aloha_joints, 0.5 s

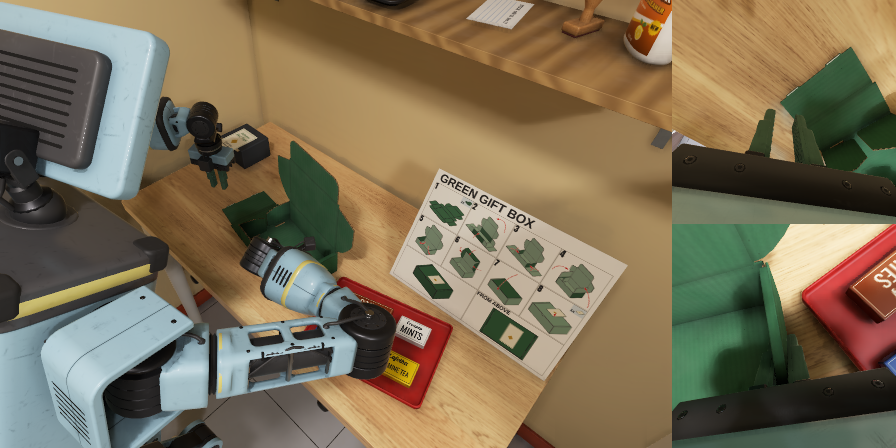R joints 101 42 -97 123 33 -90 105, 502 -197 29, 57 -19 -80, -33 -95 0, 9. L joints 107 33 -77 87 79 -95 70, 570 186 97, 0 0 -100, 30 -95 0, 23. Torso joints 386. Base. Camera 4 -620 902, 56 40 -72, 58 -82 0
[1.860, 0.575, -1.350, 1.510, 1.387, -1.665, 1.215, 0.21, 1.762, 0.739, -1.700, 2.143, 0.568, -1.570, 1.832, 0.09, 0.386, 0.000, 0.000, 0.000]

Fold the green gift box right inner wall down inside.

[1.888, 0.498, -1.394, 1.332, 1.388, -1.620, 0.758, 0.09, 1.754, 0.740, -1.715, 2.141, 0.533, -1.569, 1.837, 0.07, 0.386, 0.000, 0.000, 0.000]
